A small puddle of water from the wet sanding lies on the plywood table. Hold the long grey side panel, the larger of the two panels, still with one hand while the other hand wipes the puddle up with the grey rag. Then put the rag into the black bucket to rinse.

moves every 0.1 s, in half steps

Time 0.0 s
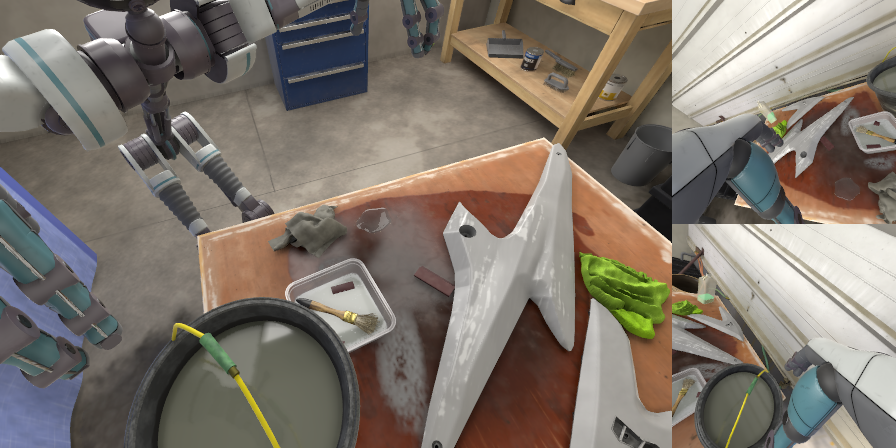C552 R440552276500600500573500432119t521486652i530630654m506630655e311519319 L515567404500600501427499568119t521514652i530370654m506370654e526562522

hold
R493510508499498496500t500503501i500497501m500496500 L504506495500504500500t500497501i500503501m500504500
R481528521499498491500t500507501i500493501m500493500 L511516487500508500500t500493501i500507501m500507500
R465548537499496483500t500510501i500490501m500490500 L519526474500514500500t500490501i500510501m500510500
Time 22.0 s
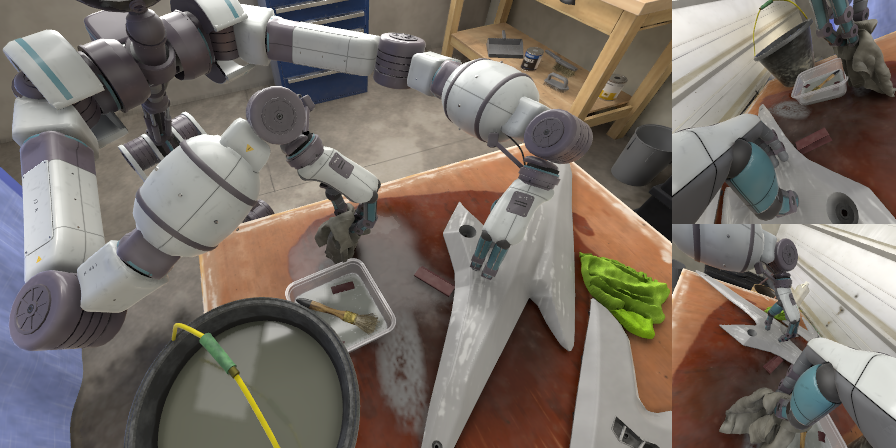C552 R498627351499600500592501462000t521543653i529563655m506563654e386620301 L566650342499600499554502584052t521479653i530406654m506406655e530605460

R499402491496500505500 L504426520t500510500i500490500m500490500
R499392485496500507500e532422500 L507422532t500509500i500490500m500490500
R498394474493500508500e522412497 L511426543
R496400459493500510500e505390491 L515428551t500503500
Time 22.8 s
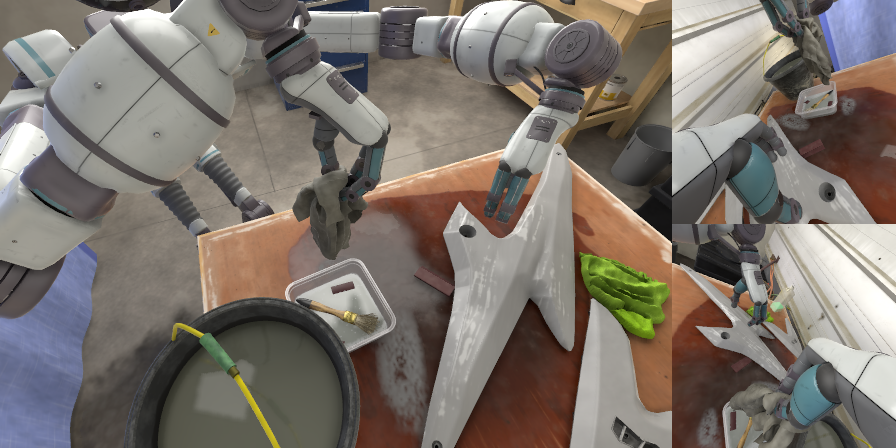C552 R495586334484598489592510461000t521543653i529563655m506563654e388581299 L570624358499600498554502584074t521490653i530395654m506395655e533593472

R488422427489500513500e479404506 L503494505e499498502
R486420426489500513500e472400510 Le498498499
R478432424489500513500e476420509
R472442418489500513500e477448505
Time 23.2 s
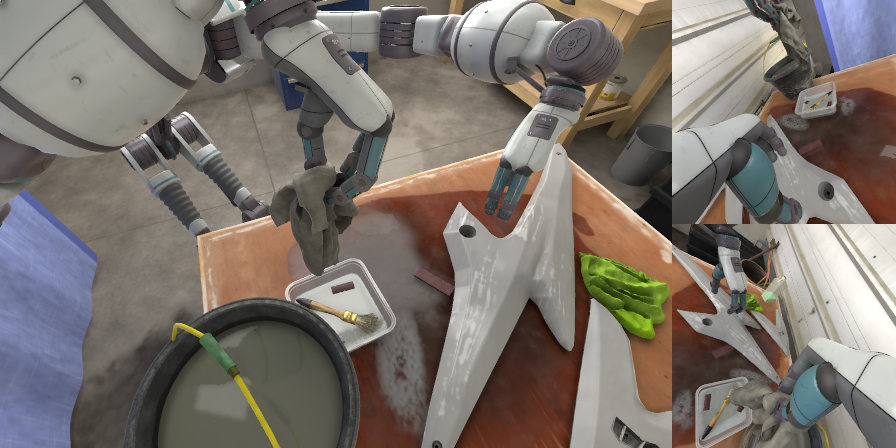C552 R491571318474595481590517460000t521543653i529563655m506563654e383562301 L570624358499600498554502584074t521490653i530395654m506395655e533593472

R467456414489500513500e479468502
R461472410489500513500e472478497
R459482411489500513500
R455490412489500513500
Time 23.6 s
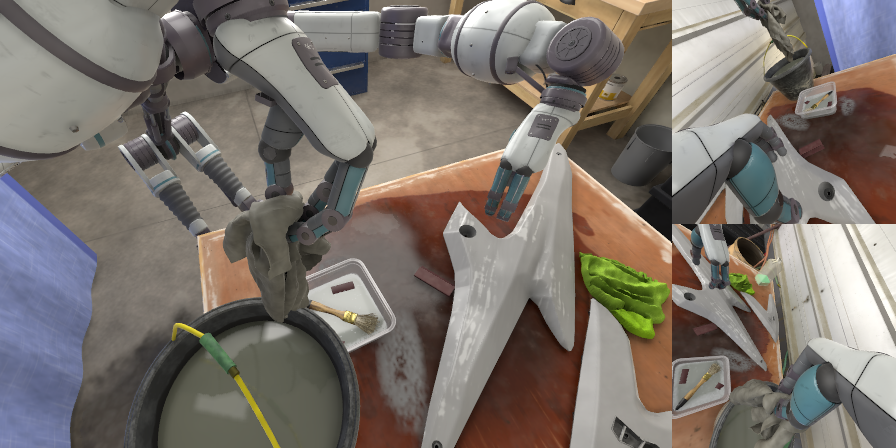C552 R483565299465591475588522459000t521543653i529563655m506563654e378557300 L570624357499600498554502584074t521490653i530395654m506395655e533593472

R451498415489500513500
R451504415490500512500
R455512418490500512500e461502490
R468534435491500510500 L500500500
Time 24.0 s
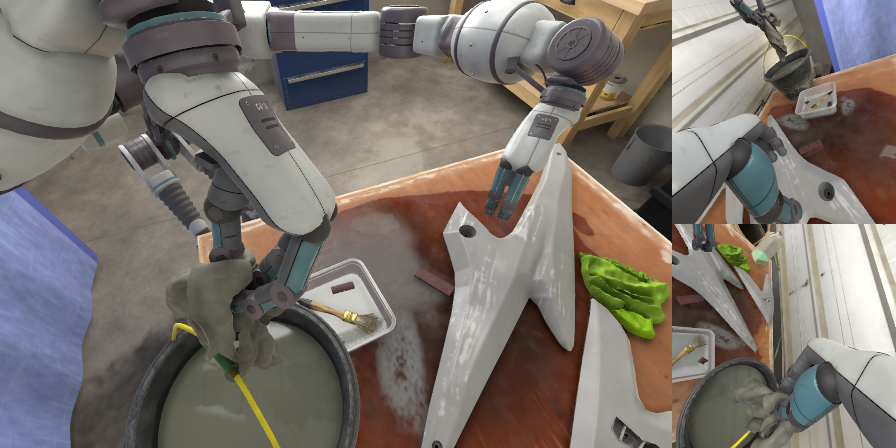C552 R473566281458585469586527457000t521543653i529563655m506563654e371557298 L570624357499600498554502584074t521490653i530395654m506395655e533593472

R484556459493500508500
R502570486
R515572505497500503500
R522570517e506524495
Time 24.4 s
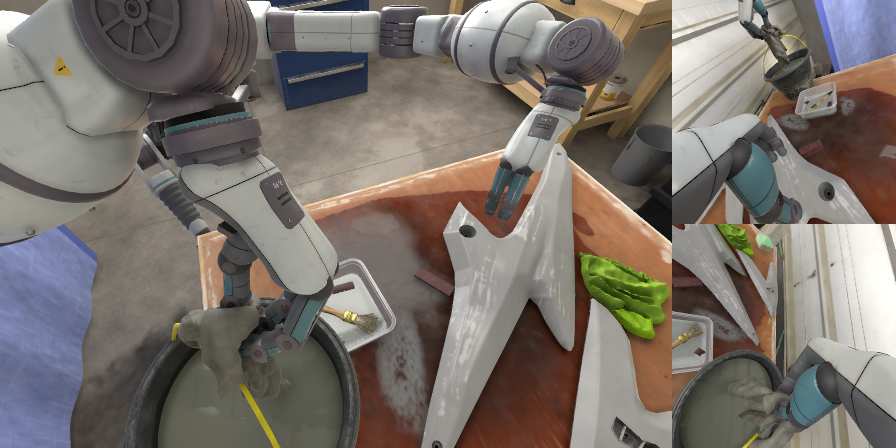C552 R473580278455583467585529456000t521543653i529563655m506563654e369564296 L570624357499600498554502584074t521490653i530395654m506395655e533593472

R519570519
R514568515
R506570508
R497568497
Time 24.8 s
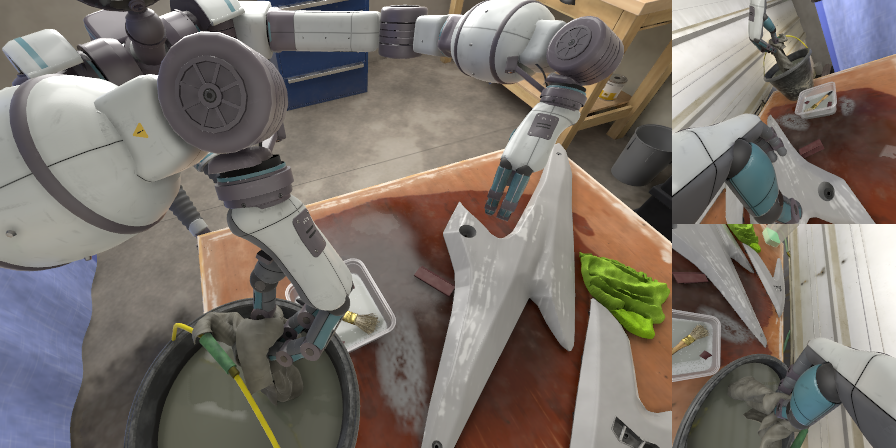C552 R476595281455583467585528456000t521543653i529563655m506563654e369570295 L570624358499600498554502584074t521490653i530395654m506395655e533593472

R487564489
R480558483e468528490
R475554479e463522490
R472552476
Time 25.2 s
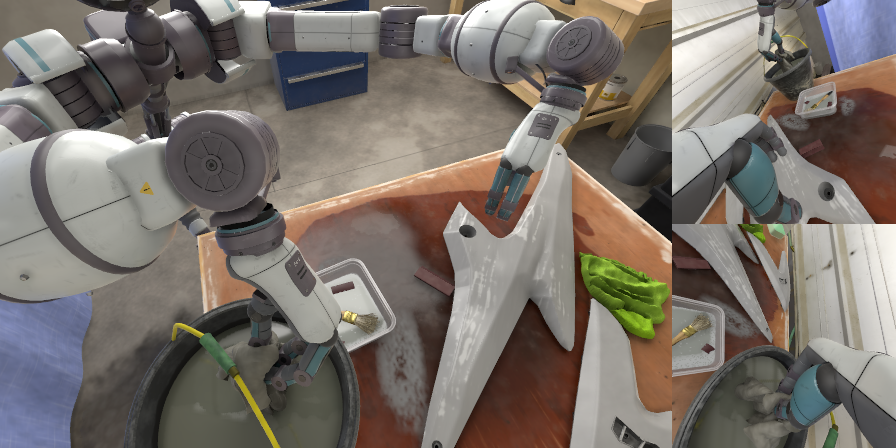C552 R472607277455583467585528456000t521543653i529563655m506563654e363576293 L570624358499600498554502584074t521490653i530395654m506395655e533593472

R472554476
R478546478
R480538483
R488522490
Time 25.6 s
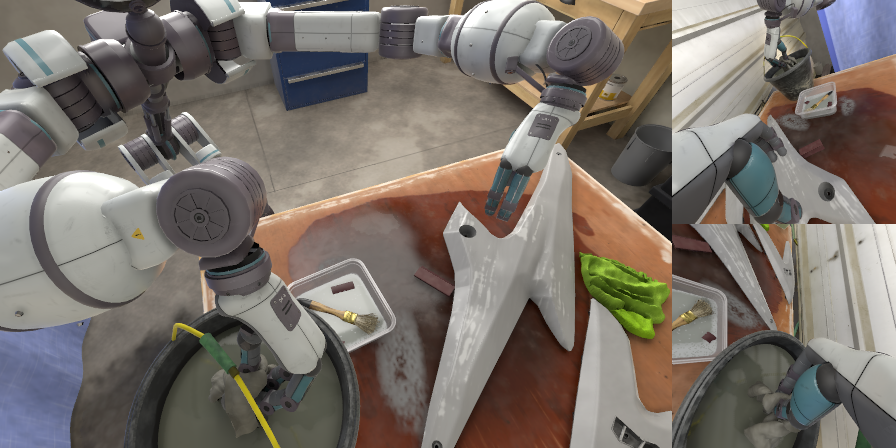C552 R467616273455583467585529456000t521543653i529563655m506563654e357581291 L570623357499600498554502584074t521490653i530395654m506395655e533593472

hold
hold
hold
hold
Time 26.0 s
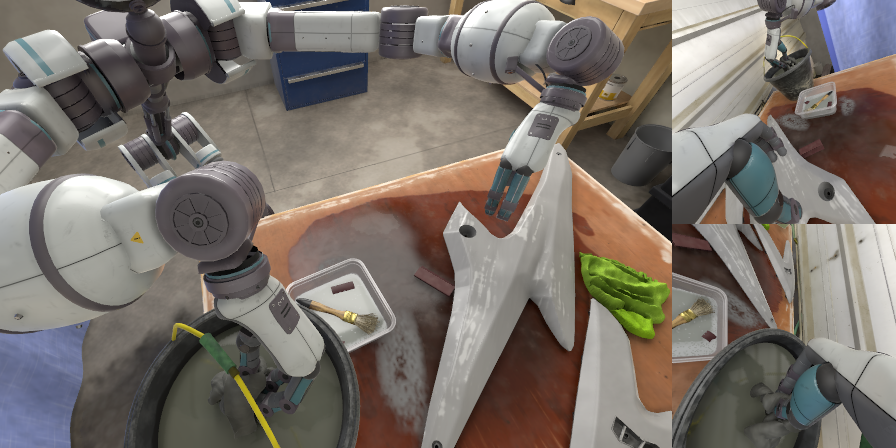C552 R467616273455583467585528456000t521543653i529563655m506563654e357582291 L570624358499600498554502584074t521490653i530395654m506395655e533593472

hold
R500498500
R497498501
hold
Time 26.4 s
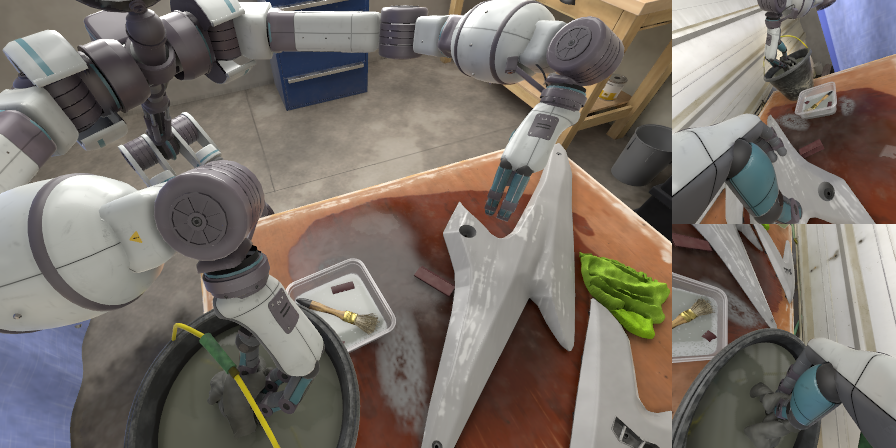C552 R467616273455583467585528456000t521543653i529563655m506563654e356582291 L570624358499600498554502584074t521490653i530395654m506395655e533593472

R500500500
hold
hold
hold
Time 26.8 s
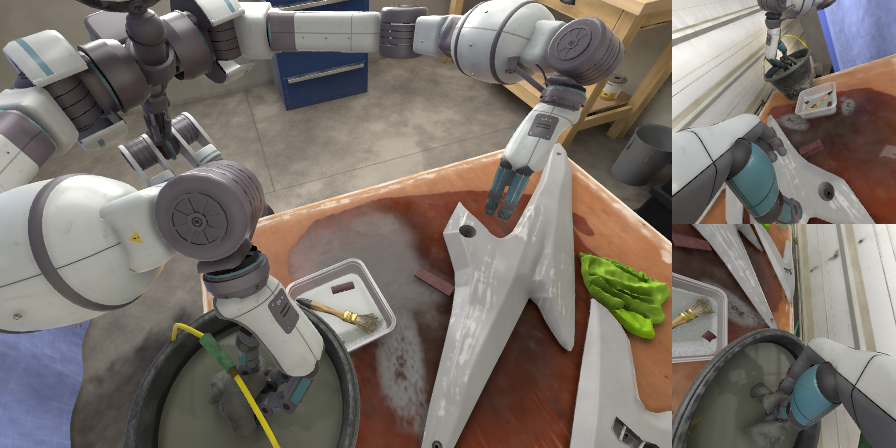C552 R467616273455583467585528456000t521543653i529563655m506563654e356582291 L570624358499600498554502584074t521490653i530395654m506395655e533593472

hold
Rt503529489i500481492m501492496
Rt502513495i501497498m500505499
Rt501490499i502519501m500516500
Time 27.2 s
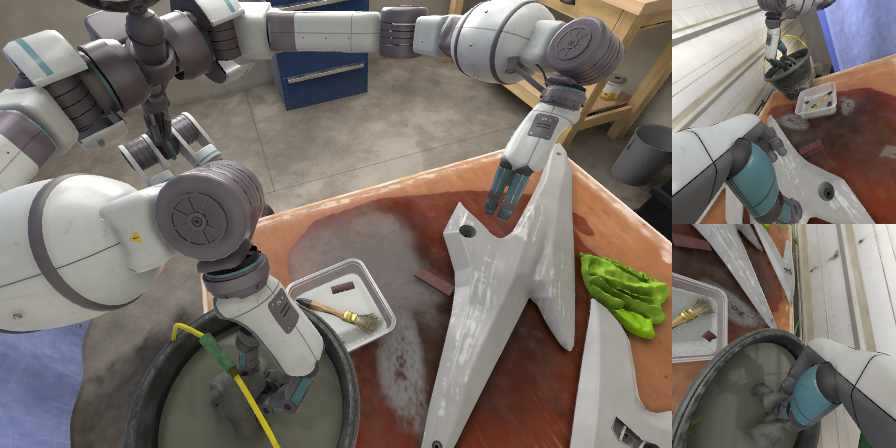C552 R467616273455583467585528456002t521544653i527565655m506566654e356582291 L570624358499600498554502584074t521490653i530395654m506395655e533593472

Rt501479500i502530500m500528500
Rt500475501i501529499m500526500
Rt500484501i501517499
Rt500495500i501505499m500506500
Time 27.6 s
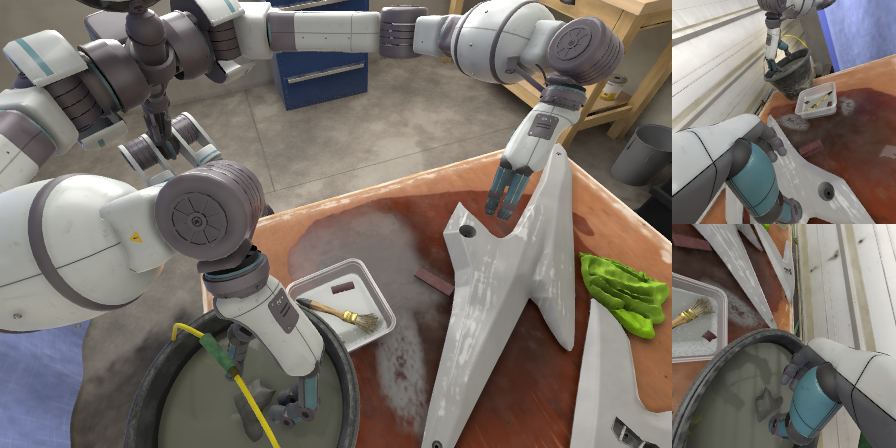C552 R467616273455583467585528456053t521521653i530595655m506594654e357582291 L570624358499600498554502584074t521490653i530395654m506395655e533593472

hold
Ri500499500
hold
hold
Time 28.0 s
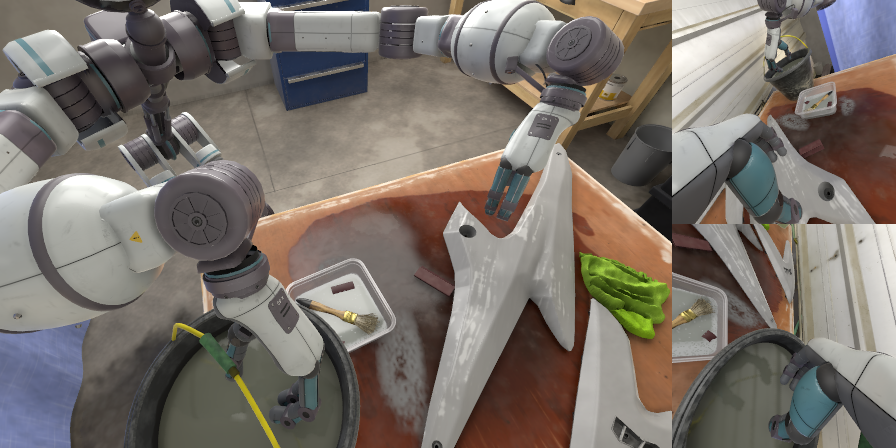C552 R467616273455583467585528456053t522521653i530594654m506595654e357582291 L570624358499600498554502584074t521490653i530395654m506395655e533593472

hold
hold
hold
hold
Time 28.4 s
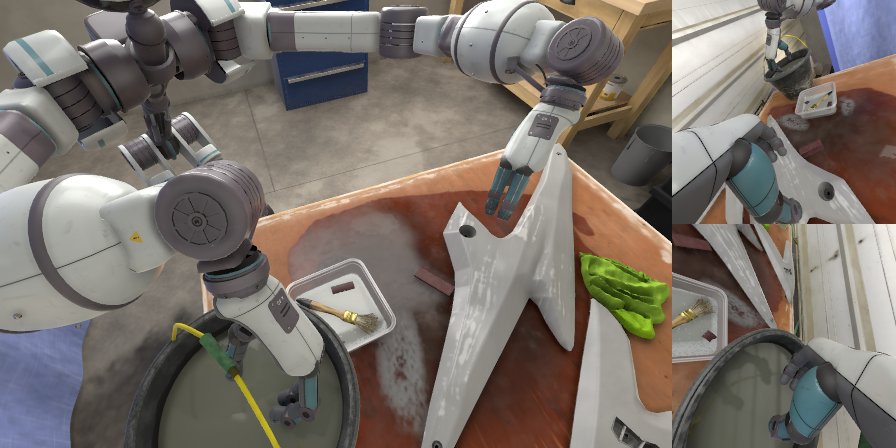C552 R467616273455583467585528456053t522521653i530594654m506595654e357582291 L570624358499600498554502584074t521490653i530395654m506395655e533593472

hold
R503492503
R515476511
R529458522
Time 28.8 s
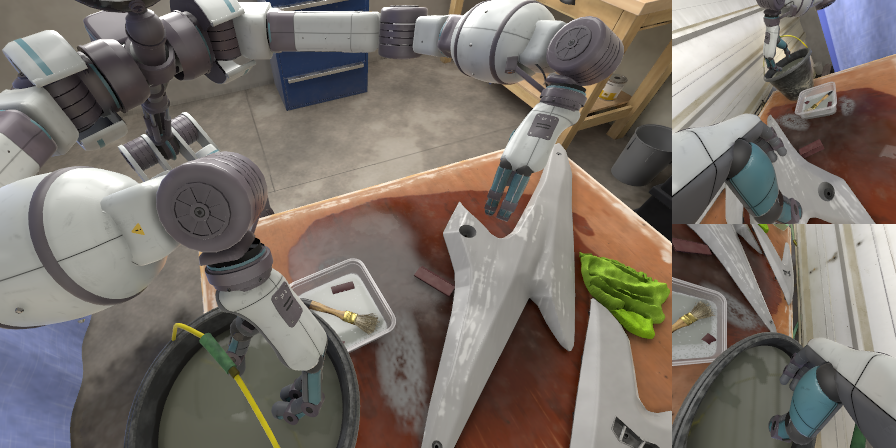C552 R468614274455583467585528456053t522521653i530594654m506595654e358581291 L570623358499600498554502584074t521490653i530395654m506395655e533593472

R537446529e545466510
R541440530e544462512
R541438530e550464514
R540440532e550468516
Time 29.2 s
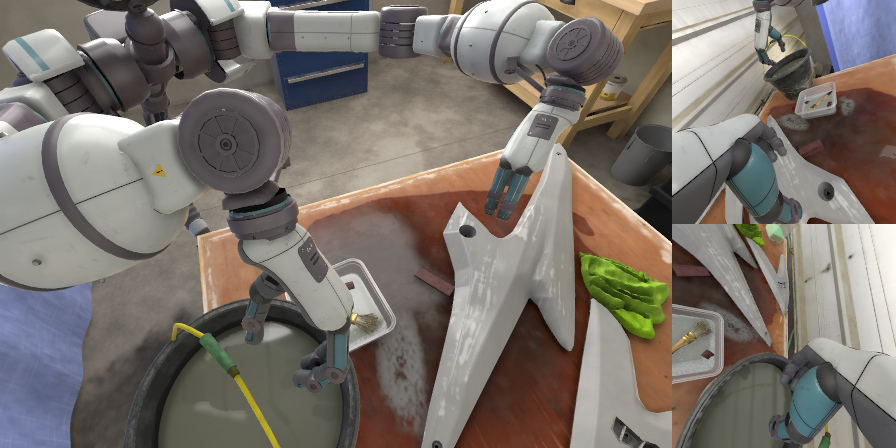C552 R476602280455583467585528456053t522521653i530594654m506595654e368574294 L570624358499600498554502584074t521490653i530395654m506395655e533593472

R542434532e551464518
R544428533e556460522
R544420533e555454526
R544412533e555448530
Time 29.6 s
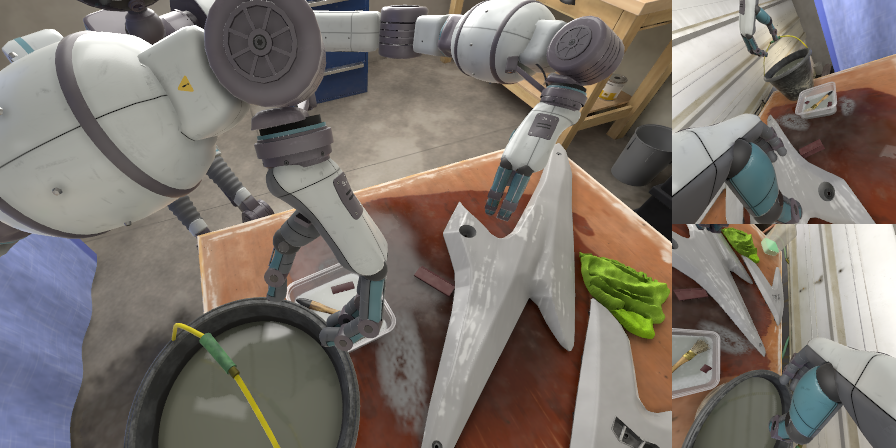C552 R486585288455583467585529456053t522521653i530594654m506595654e379565298 L570624358499600498554502584074t521490653i530395654m506395655e533593472

R542410532e557452533
R539416529e550454533
R529438522e538464527
R517460512e524476518
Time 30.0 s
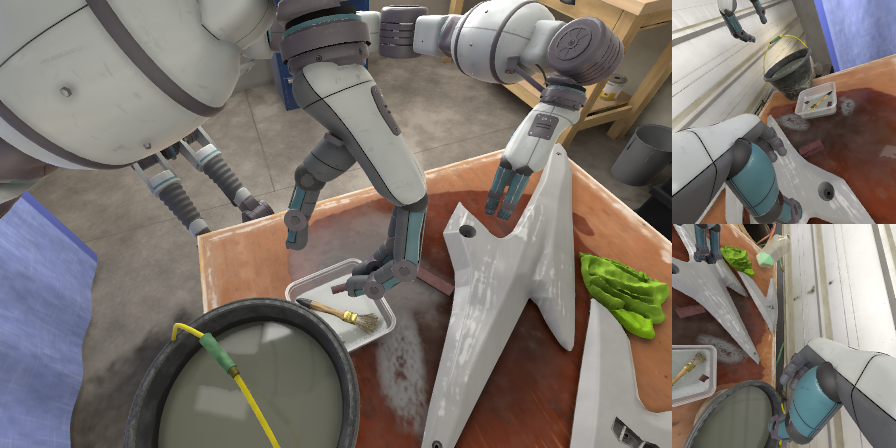C552 R493569293455583467585529456053t522521653i530594654m506595654e389556305 L570624358499600498554502584074t521490653i530395654m506395655e533593472

R507482504e508486509
Re501494503
hold
hold
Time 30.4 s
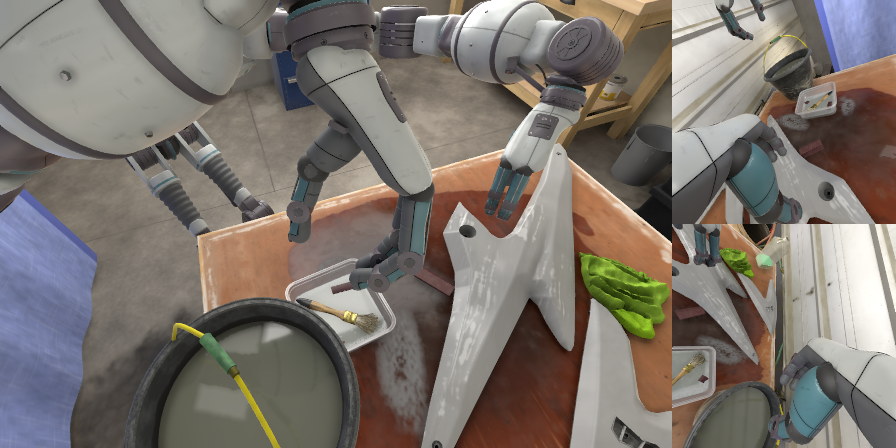C552 R493568294455583467585529456053t522521653i530594654m506595654e390554306 L570624358499600498554502584074t521490653i530395654m506395655e533593472

hold
R500500500
hold
hold
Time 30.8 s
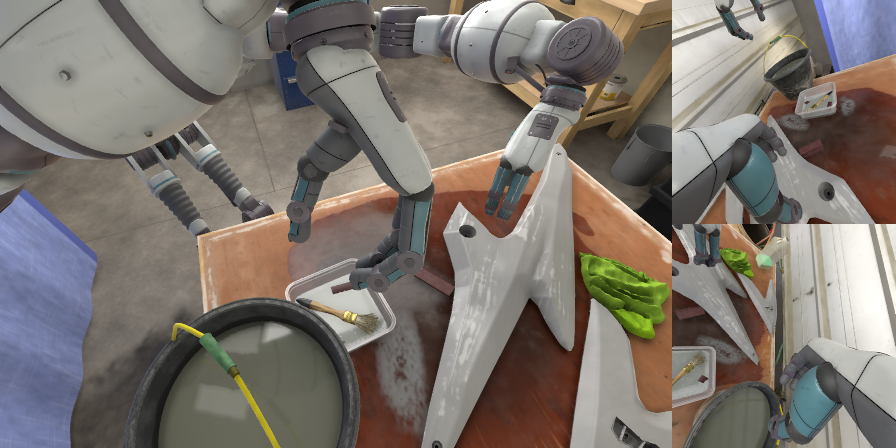C552 R493568294455583467585528456053t522521653i530594654m506595654e390554306 L570623358499600498554502584074t521490653i530395654m506395655e533593472

hold
hold
hold
hold
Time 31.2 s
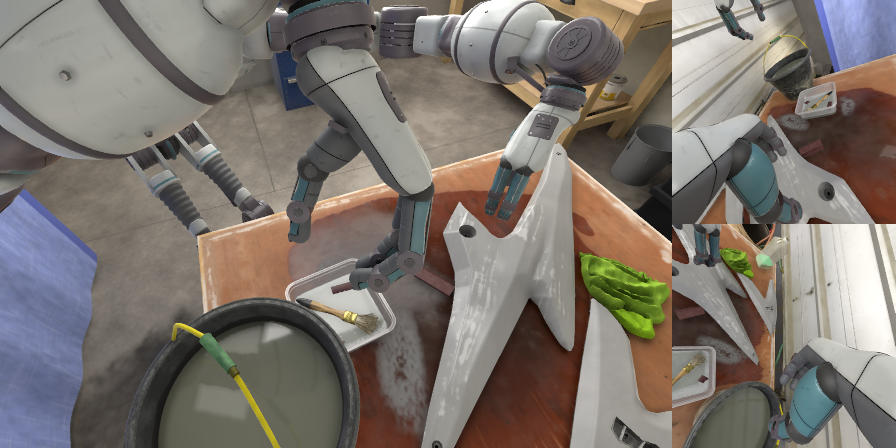C552 R493568294455583467585528456053t522521653i530594654m506595654e390554306 L570624358499600498554502584074t521490653i530395654m506395655e533593472

hold
hold
hold
hold
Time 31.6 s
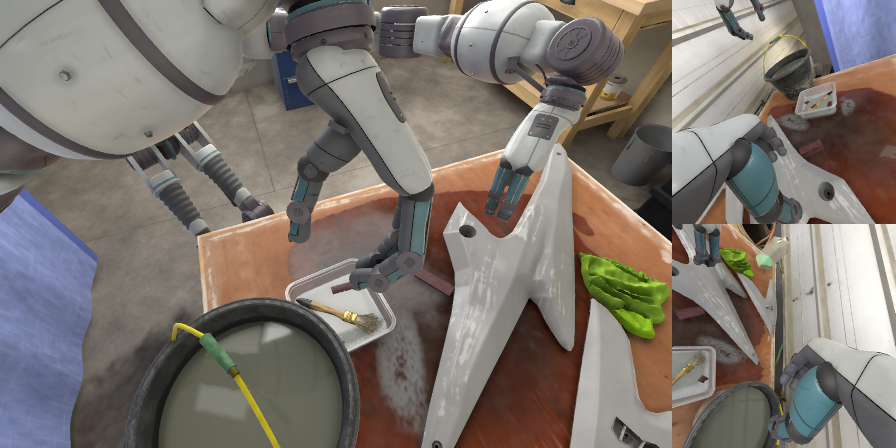C552 R493568294455583467585528456053t522521653i530594654m506595654e390554306 L570624358499600498554502584074t521490653i530395654m506395655e533593472

hold
hold
hold
hold
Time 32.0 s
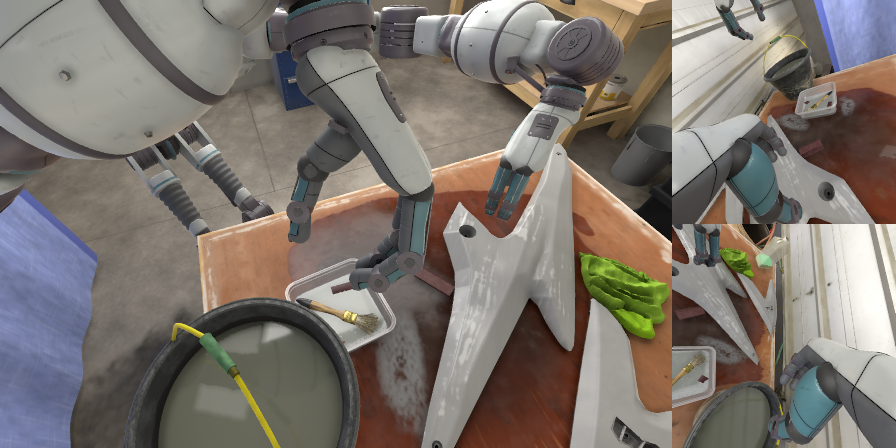C552 R493568294455583467585528456053t522521653i530594654m506595654e390554306 L570624358499600498554502584074t521490653i530395654m506395655e533593472

done
